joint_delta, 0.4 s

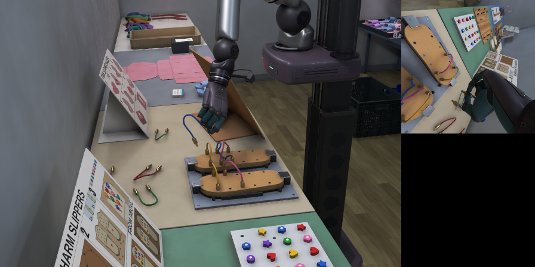R joints -17 40 22 123 0 -14 -77, 407 275 179, 49 -14 -86, -7 98 -20, 0, tips 17 36 106, 19 57 108, 6 46 63, -10 43 56, -22 42 50. Torso joints 826. Base. Camera 547 1405 689, -10 -90 -42, -99 13 -4

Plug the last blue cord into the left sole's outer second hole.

R180571416522867189530499t502517489i502484490m500500500r499499500l501499501 B500500500
